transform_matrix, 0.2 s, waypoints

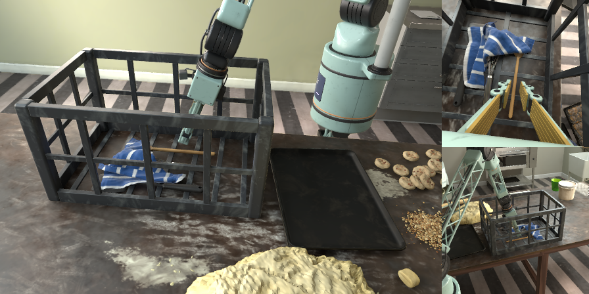R 681 539 83, 33 -1 -94, -3 -100 0, 28. Camera 538 1450 691, 2 -81 -58, -100 -5 3
matrix: 0.944 -0.031 0.330 0.681 -0.030 -1.000 -0.010 0.539 0.330 0.000 -0.944 0.083; gripper: 0.028

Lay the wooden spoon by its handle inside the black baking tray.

matrix: 0.945 -0.031 0.327 0.681 -0.029 -1.000 -0.012 0.539 0.327 0.002 -0.945 0.077
